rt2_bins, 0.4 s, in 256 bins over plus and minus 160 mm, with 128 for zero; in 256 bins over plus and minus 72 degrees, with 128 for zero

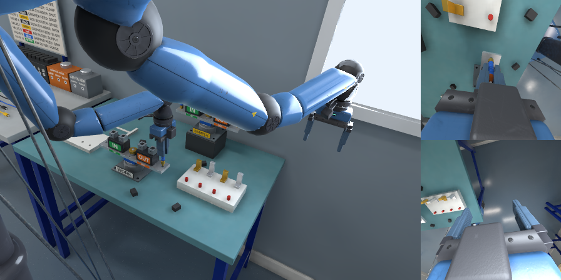R 625 -511 319, 0 0 -100, 0 -100 0, 94. L 480 -2 147, 0 -1 -100, -100 -1 0, 13. Base. Camera -227 -509 779, 76 35 -55, 47 -88 10

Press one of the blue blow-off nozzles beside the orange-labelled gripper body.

0 128 128 128 128 128 128 0 127 129 115 128 128 128 255 128 128 128
